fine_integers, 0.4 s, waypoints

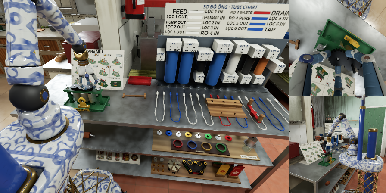R 431 -16 147, 0 0 -100, 0 100 0, 43, tips 0 -28 146, 25 16 146, -26 16 146. Base. Camera -315 -447 649, 80 9 -59, 11 -99 0
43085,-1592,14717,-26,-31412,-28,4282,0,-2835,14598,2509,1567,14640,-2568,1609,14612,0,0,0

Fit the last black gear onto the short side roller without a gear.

43127,-1621,14211,-28,-31444,-154,2913,0,-2728,14547,2318,1471,14589,-2363,1472,14562,1,11,0
